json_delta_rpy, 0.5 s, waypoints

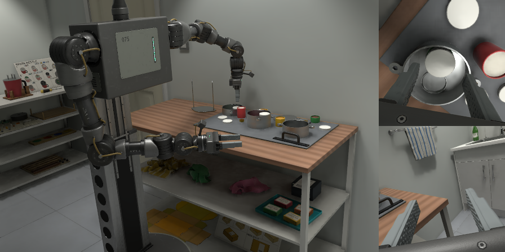R 473 137 934, 80 60 1, 60 -80 0, 64. L 59 797 900, 0 0 -100, 49 -87 0, 61. Base. Camera 1176 -968 1438, -62 72 -32, 77 63 -7

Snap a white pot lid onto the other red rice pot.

{"right": {"position": {"x": 3.2, "y": -0.2, "z": -1.8}, "rotation": {"roll": 0.0, "pitch": 0.1, "yaw": 0.0}}, "left": {"position": {"x": 3.0, "y": -0.1, "z": -0.3}, "rotation": {"roll": 0.0, "pitch": 0.2, "yaw": 0.0}, "grip": 0.56}, "base": {"forward": 97.7, "left": -0.3, "turn_left": -0.5}}
